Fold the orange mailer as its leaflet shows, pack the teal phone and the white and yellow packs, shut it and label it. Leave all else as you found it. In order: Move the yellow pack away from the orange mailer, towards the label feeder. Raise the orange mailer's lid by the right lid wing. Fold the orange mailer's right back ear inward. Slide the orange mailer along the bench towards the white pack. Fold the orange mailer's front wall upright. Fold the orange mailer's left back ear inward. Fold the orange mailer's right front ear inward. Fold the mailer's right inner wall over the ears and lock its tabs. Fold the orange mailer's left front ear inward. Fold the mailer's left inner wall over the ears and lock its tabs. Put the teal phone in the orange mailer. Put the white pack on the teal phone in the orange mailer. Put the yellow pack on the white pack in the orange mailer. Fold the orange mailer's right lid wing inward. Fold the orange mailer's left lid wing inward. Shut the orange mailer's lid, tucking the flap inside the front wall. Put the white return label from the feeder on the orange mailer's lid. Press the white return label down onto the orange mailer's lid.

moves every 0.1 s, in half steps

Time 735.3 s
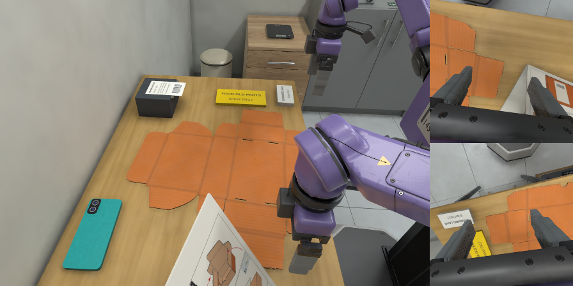C544 R569601416500600500487500401094e627542476 L538616310500600500488500401094e598545254

hold
R500496500 L500496500
R500484500e500484500 L500484500e500484500
R500468500e500468500 L500468500e500468500
R500452500e500452500 L500452500e500452500
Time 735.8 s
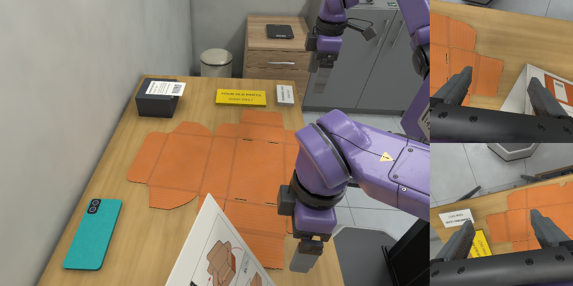C544 R569598416500600500487500401094e627539476 L538613310500600500488500401094e598543254

R502440500e502446498 L500440500e502446502
R500438500e502446498 L500438500e502446502
R500444500e502448498 L500444500e502448500
R500452500e500450500 L502452500e500450500
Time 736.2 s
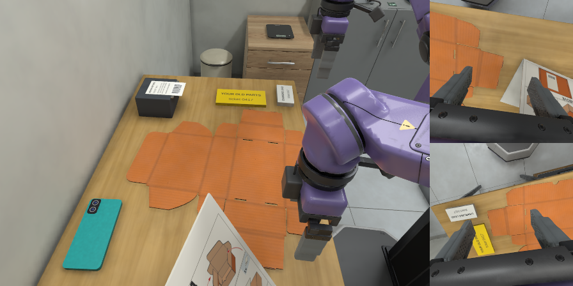C544 R569588416500600500487500401094e628530476 L538602310500600500488500401094e599533254

R500452500e500450500 L500450500e500450500
R500450500e500450500 L500450500e500450500
R500450500e500450500 L500450500e500450500
R500450500e500450500 L502450500e500450500
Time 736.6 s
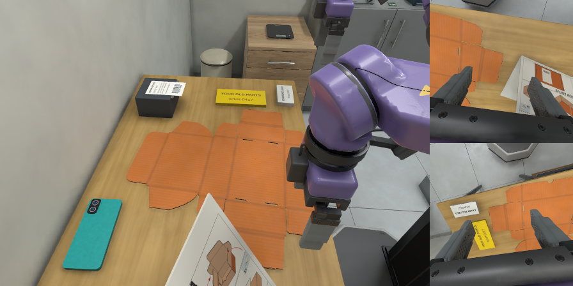C544 R569579416500600500487500401094e628521476 L538593310500600500488500401094e599524254

R500452500e500452500 L500454500e500452500
R500462500e498456502 L500462500e498456498
R500478500e496470504 L500478500e496468498
hold
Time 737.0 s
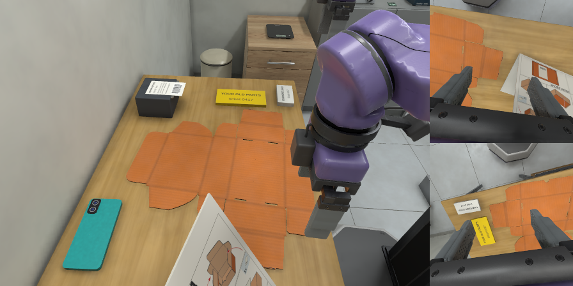C544 R569572416500600500487500401094e627513476 L538586310500600500487500401094e598516254

R500498500
hold
hold
hold
hold
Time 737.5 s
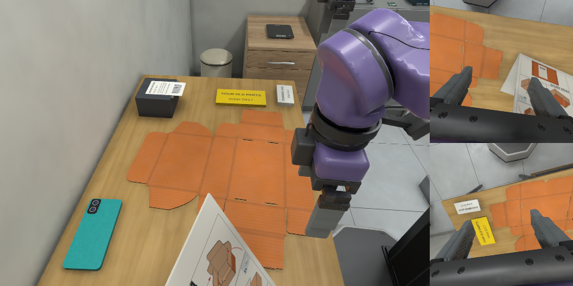C544 R569572416500600500487500401094e627512476 L538586310500600500487500401094e598516254

B506500497
B517500491
B526500486
B524500487
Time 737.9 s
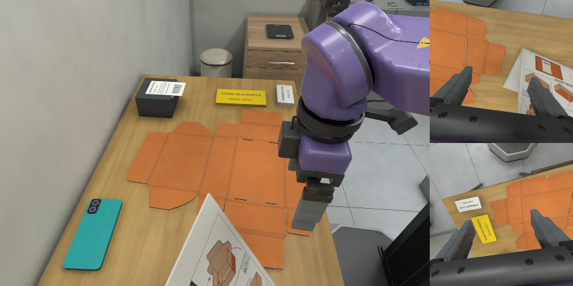C544 R565571418499600500485500401094e624512478 L532586313500600500485500401094e590516256

B512500492
hold
hold
hold
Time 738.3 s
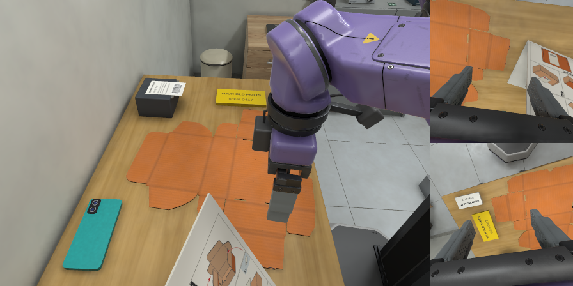C544 R563571420500600500484500401094e622512479 L527586316500600500484500401094e585516257

hold
hold
hold
hold
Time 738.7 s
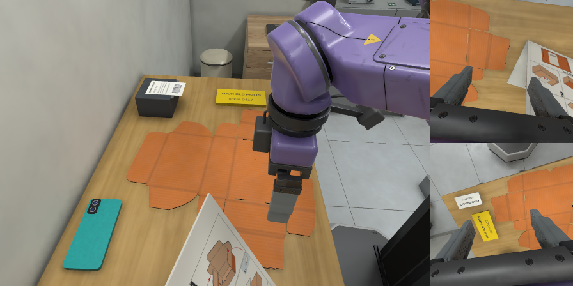C544 R561572420500600500484500401094e622512479 L526587316500600500484500401094e586516257

hold
hold
hold
hold
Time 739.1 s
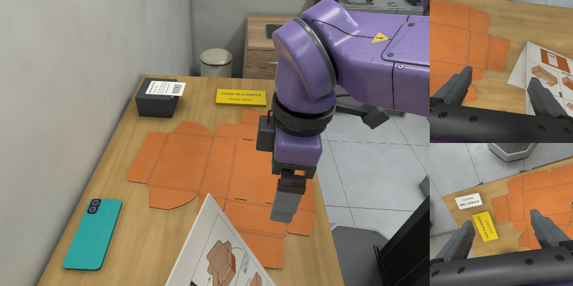C544 R562572420500600500484500401094e622512479 L527586315500600500484500401094e586516257

R476530520500498504500 L504526528502500510500
R452560538500498508500 L510550558504500520500
R434586554502496510500 L512570578504500528500
R430592560502496510500e472552524 L510574584504500530500e472496530
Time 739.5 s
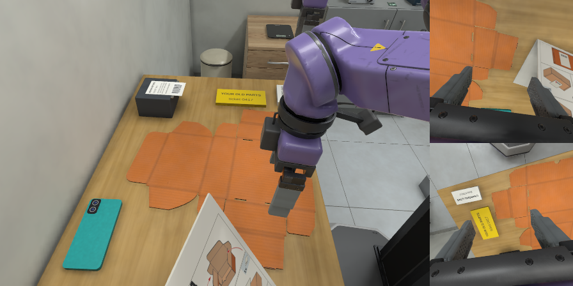C544 R556580425497600500485500401094e619516481 L528593323491600501484500401094e584515260

R430592560502496510500 L512576584504500530500e466494540
R432590556500496512500 L514574582506500530500e462490552
R432588556502496512500 L516572580506502532500e458484570
R432590558502496512500 L514572580506502534500e454486584
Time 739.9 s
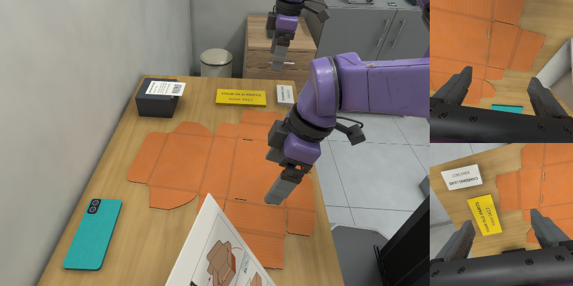C544 R543596435491600501488500401094e614526484 L530607338472596503485499401094e577513269

R432590558502496512500 L514574582508502534500e450492598
R432592558502496514500 L514574582508500532500e448504608
R432592556502496514500 L516574582508502532500e444522614
R434594554502496514500 L516574580508502534500e443542616
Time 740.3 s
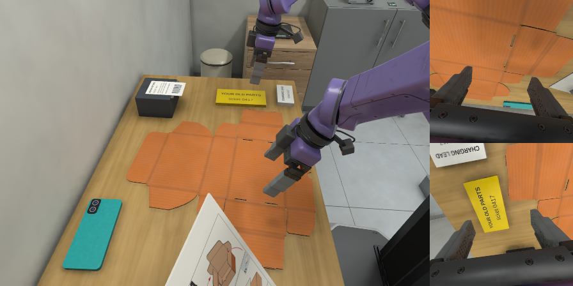C544 R531613446484599501490500400094e609534485 L532620352453588506485499401094e567513288

R436594552502494514500 L516576578508502534500e445560618
R442592548500494514500 L514572572508500532500e452570612
R462564534 L512550550506500522500
R482532516 L506524526504502512500
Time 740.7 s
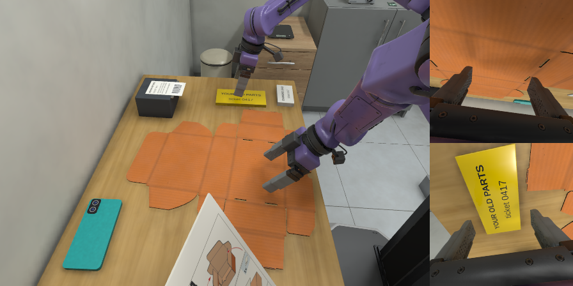C544 R521629454478597501494500400094e604542485 L535633364438578509485499401094e559524308

R496506502502500504500
hold
hold
hold
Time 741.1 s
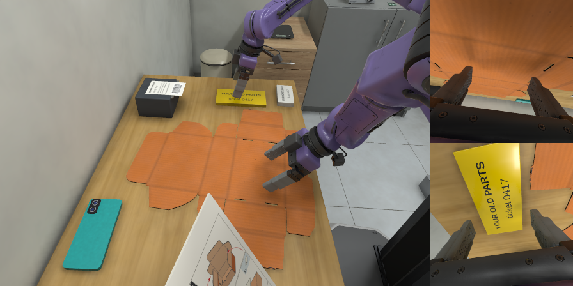C544 R520630454476597502494500400094e604542485 L535633365437577510484500401094e558525309

L500500502
hold
R502510500
R506532500500502500500
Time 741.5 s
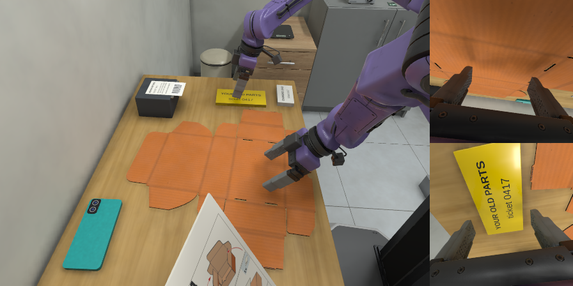C544 R520630455476597502494500400094e604543485 L535633365437577510484500401094e558525309

R506548502
R504548502
R500534500
R502522498
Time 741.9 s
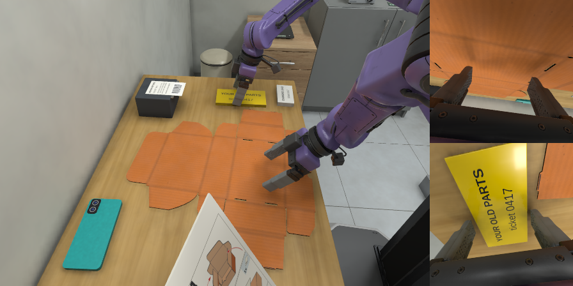C544 R521638455476597502493500400094e602545484 L535633365437577510484500401094e558525309

R502510498
hold
R500502500
R500502500500500500483
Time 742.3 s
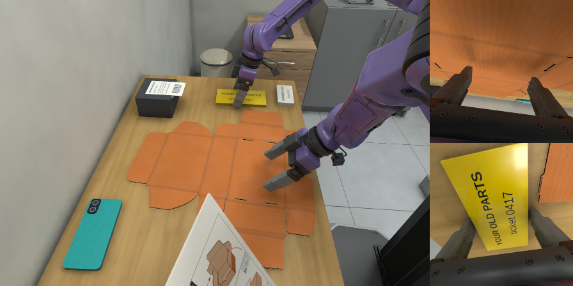C544 R521639455476597502493500400094e601545484 L535633365437577510484500401094e558525309

R500500500
hold
hold
R500498500
R500492500500500500490
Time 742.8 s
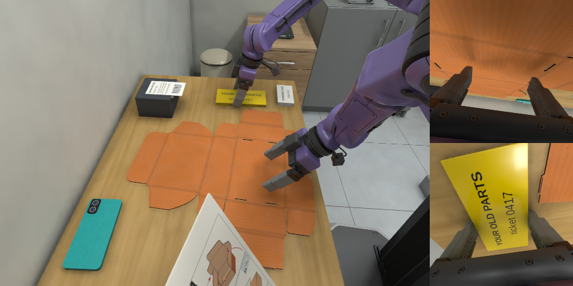C544 R521639455476597502493500400083e601546484 L535633365437577510484500401094e558525309

R496486502
R476480510
R452476520500502500500e482508488
R426478532
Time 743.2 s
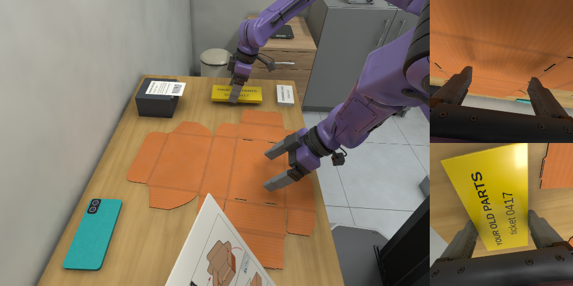C544 R516636457476597502492500400083e600545483 L535633365437577510484500401094e558525309

R412486538500504500500
R402496542
R402504540500504502500
R414512536
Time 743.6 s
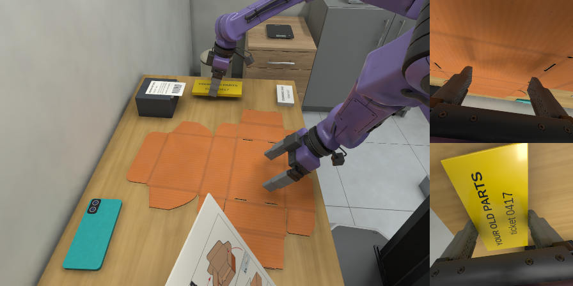C544 R499636465477597502490500400083e590550475 L535633365437577510484500401094e559525309

R432518528
R456520520
R476518512500502502511
R490512504
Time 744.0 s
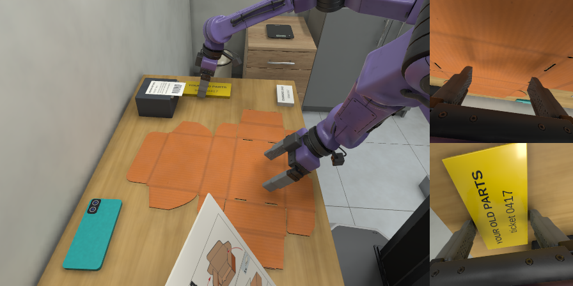C544 R491639468476597502489499401094e583557467 L535633365437577510484500401094e559525309

hold
hold
R500498500
R500488502
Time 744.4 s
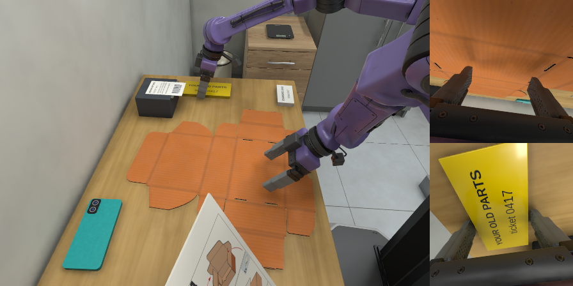C544 R491639468476597502489500401094e583558466 L535633365437577510484500401094e559525309

R500476502
R500460500e506484510
R500452492e508480510
R492462458502500506500
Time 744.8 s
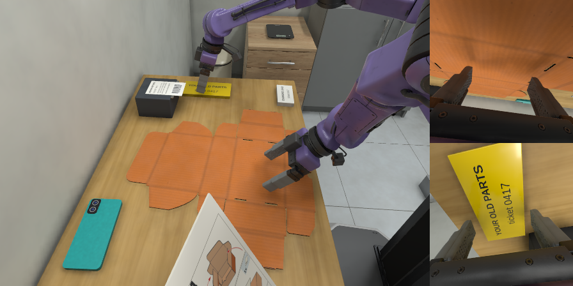C544 R491632467476597502489500401094e584555468 L535633365437577510484500401094e559525309

R484482422502502512460 L500502500
R480498392502502518460 L502514500
R477504384502504520460e486478474 L502526500
R477502382504504522460e482482468 L502530500
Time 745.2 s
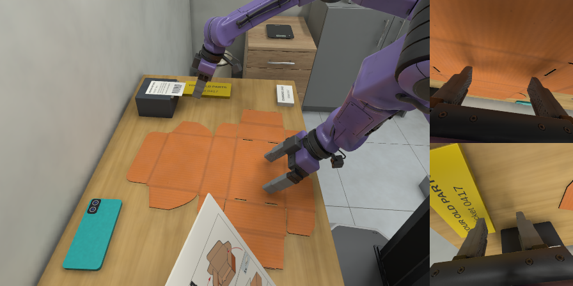C544 R487632449465594505487500401035e583550465 L535636365437577510484500401094e558527310

R480504384504504522460 L502526500
R478508386504504526479 L500520500
R478514394502504528500 L500516498
R484514426 L500518498
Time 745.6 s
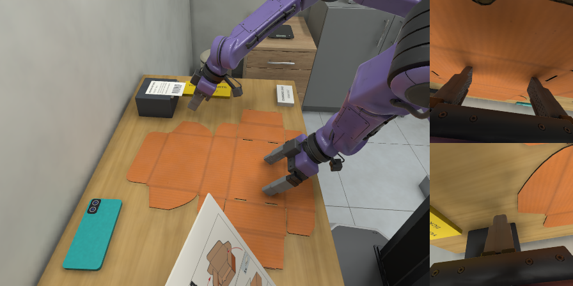C544 R483633429451587508484500401000e578547456 L536638366436576511484500401094e557529311

R490508466500502510500
R496504492
hold
R498502500
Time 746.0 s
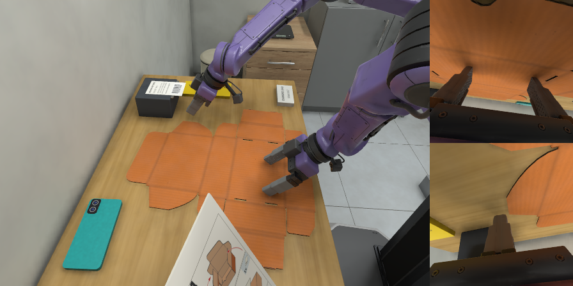C544 R483633426449586508484500401000e577546453 L536638366435575511484500401094e557529311

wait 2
R494504502
R494504502
R494504502
hold
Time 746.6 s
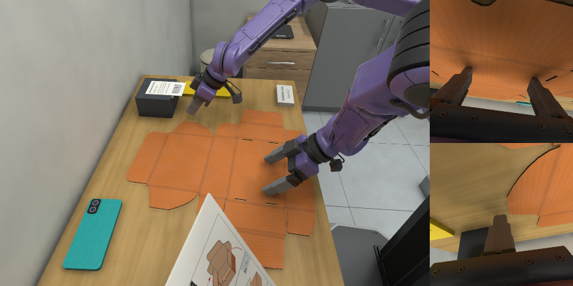C544 R482634427449586508484500401000e577547453 L536638366435576511484500401094e557529311

hold
hold
R498516500
R498530500
R498536500e496524498
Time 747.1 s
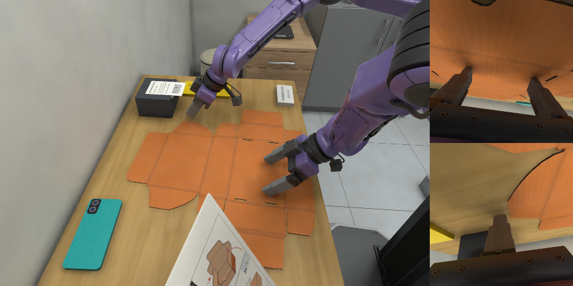C544 R483637427449586508484500401000e576548453 L536638366435576511484500401094e557529311

R496528498
R496516490
R494508484
R494506484
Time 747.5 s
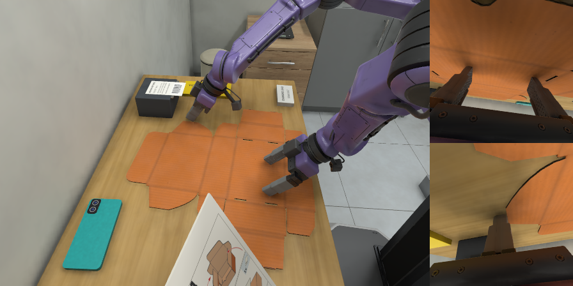C544 R482639425449586509484500401000e576550452 L536638366435575511484500401094e557529311

R494504488
R496500492
R496496492
R496488490
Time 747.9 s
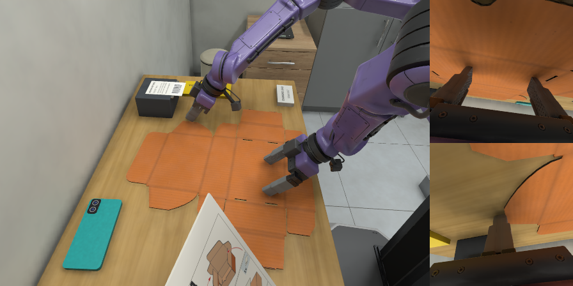C544 R482638425449586509483501401000e575550451 L535638365435576511484500401094e557529311

R496480488
R496474486494498500500
R496472484490498500500
R496474480482498502500
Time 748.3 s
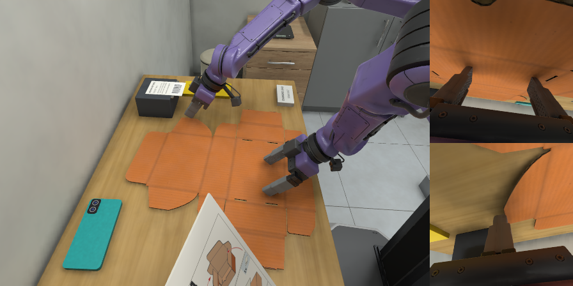C544 R482634424449586506484498401000e576548452 L535638365435576510485500401094e557529311

R496474474474500504500
R496476468460500506500
R494478462448500506500e524524554
R494490448438498508500e522546554
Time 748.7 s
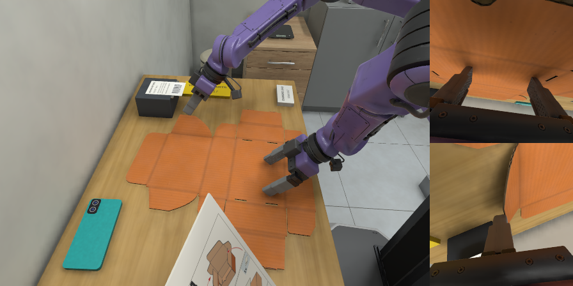C544 R481628419445582486484473405000e579548458 L536638365435576510485500401094e557529311

R492500440438498508500e520564546
R490504456456500506500e514546526
R492502480476500504500
hold
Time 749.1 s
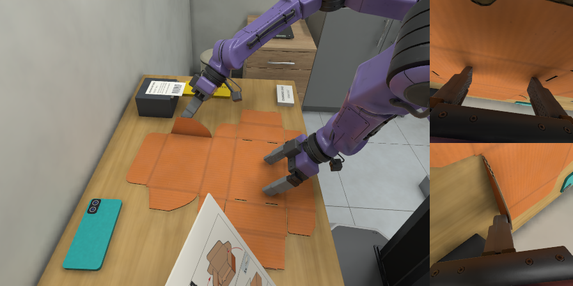C544 R480629412443575466486451414000e581556464 L536638365435576510485500401094e557529311

hold
hold
R494504494498500500500
R492508492496498500500
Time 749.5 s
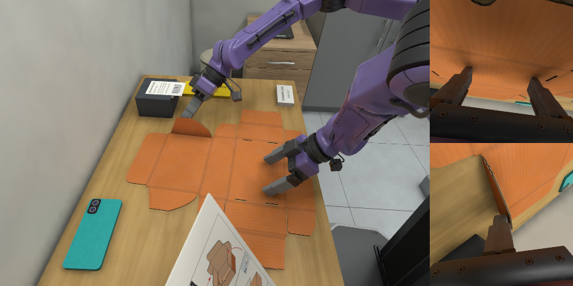C544 R480629412442574465486449415000e582557464 L536638365435576510485500401094e557529311

R494522492
R494538494
R496548496506500500500
R496544498510500498500
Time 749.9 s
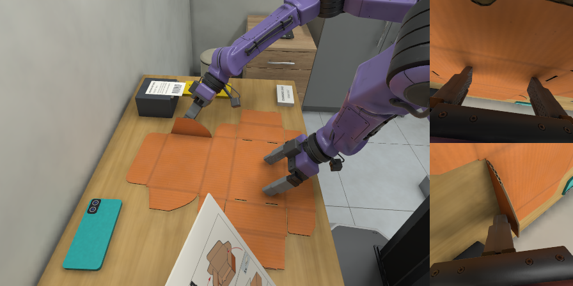C544 R480634411442574465487450414000e581560462 L536638365435576510485500401094e557529311

R498532496510500498500
hold
R498504494500500498500
R498492492496498498500
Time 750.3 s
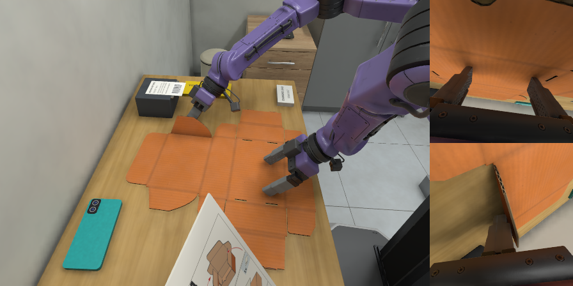C544 R480637411443576468486453413000e579560460 L536638365435576510485500401094e557529312

R500478492492496496500
R504466492490496494500
R510450490484494494500
R520436488480492492500e524500538
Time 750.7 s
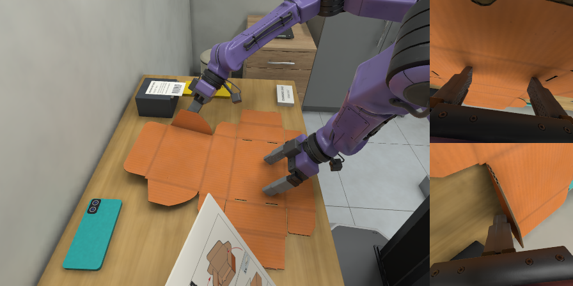C544 R481630411447575461487447416000e581559463 L536638365435576510485500401094e557529311

R534420486474490490500
R552412484470488488500
R572410480466486488500
R590418478464484488500
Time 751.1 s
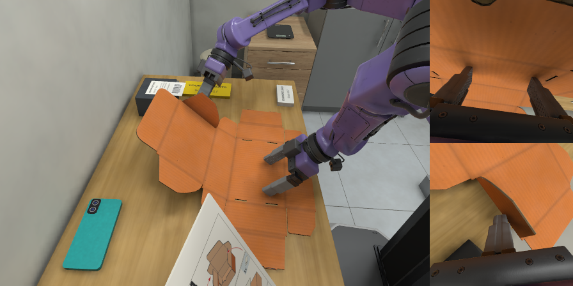C544 R491615409455570445488434426000e588558473 L536638365435576510485500401094e557529311

R604432476466484488500
R616450474472484490500e572504566
R624470473482488494500e576500560
R628490473e578496554
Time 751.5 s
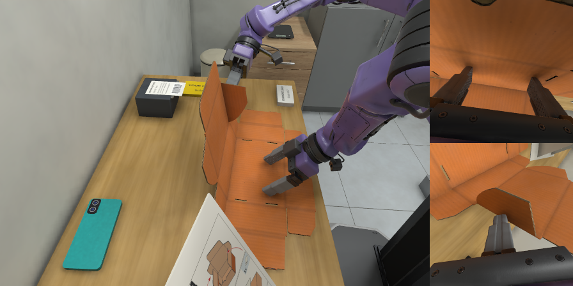C544 R512606405462563432491424436000e601557484 L536638365435576510485500401094e557529311

R626512475e578494548
R622530475
R608546478
R590552480
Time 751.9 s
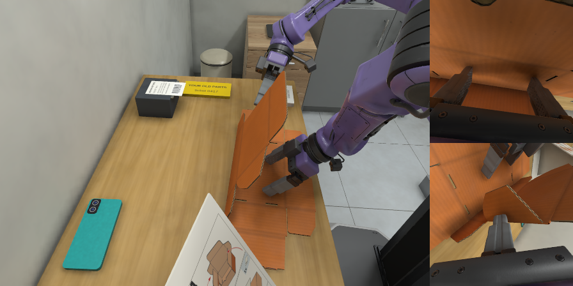C544 R533611402462562431491424436000e614556492 L536638365435576510485500401094e557529311

R566550484
R548542488
R528530492
hold
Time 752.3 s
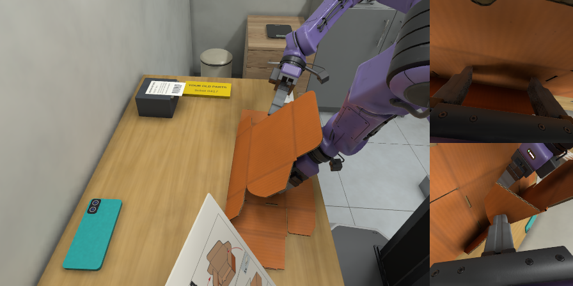C544 R541617400463562431491424436000e618557494 L536638365435576510485500401094e557529311

R488494498
R466474500
R438456506
R418450508e460496484
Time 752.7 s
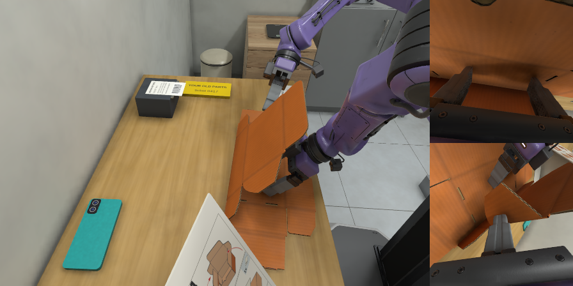C544 R535612401463562431491423436000e616556493 L536638365435576510485500401094e557529311

R398454512
R388464517
R390478524
R400490532500502500500
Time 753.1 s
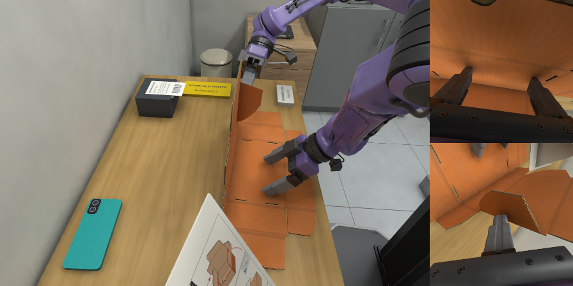C544 R517606405464562431491424436000e607556488 L536638365435576510485500401094e557529312

R420502542502504500500
R434510548506504502500
R444514552508506504500e484508488
R450520552510504502500e486512488
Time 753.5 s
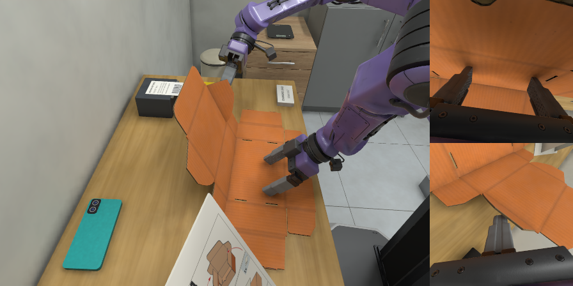C544 R505607413462564434490426434000e601557485 L536638365435576510485500401094e557529312

R472546552508496494500
R496574550506488486500
R516596548506482480500
R522602546506480478500
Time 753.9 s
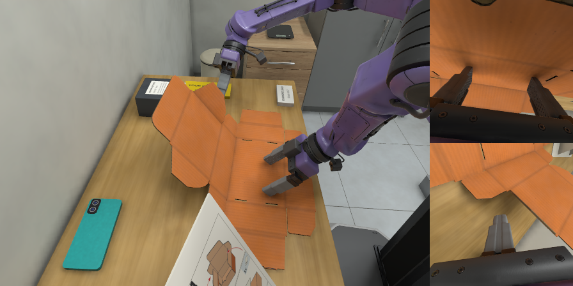C544 R505620422472570434489429430000e599562483 L536638365435576510485500401094e557529311

R524604536506478476500
R524600522506478476500e466542464
R516570510504484482500
hold
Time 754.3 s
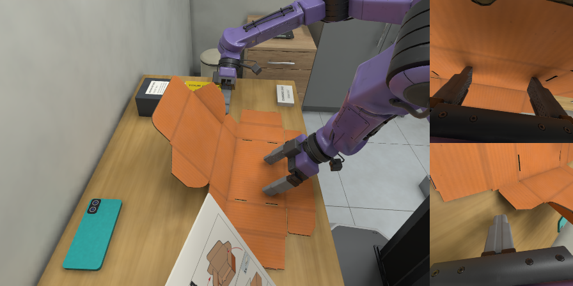C544 R509635426490574433489433427000e593569477 L536638365435576510485500401094e557529311

hold
hold
hold
hold
hold
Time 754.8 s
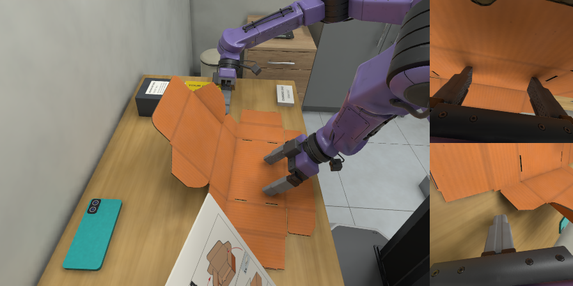C544 R509635426490574434489433427000e593569477 L536638365435576510485500401094e557529311

R494500468
R496496440
R512486442
R534474468502500500500
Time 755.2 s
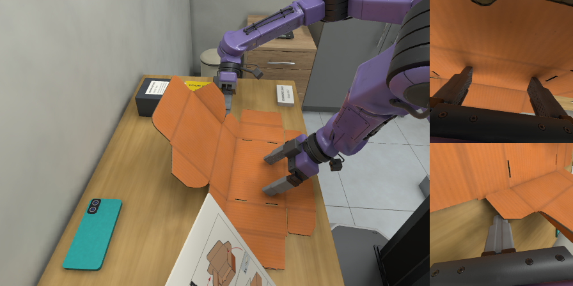C544 R510634418490574434489433427000e592568476 L536638365435576510485500401094e557529312

R552470480508502502500e536470540
R558472470516504504500e538460538
R548476452526508508500e524452524
R536480438530510510500
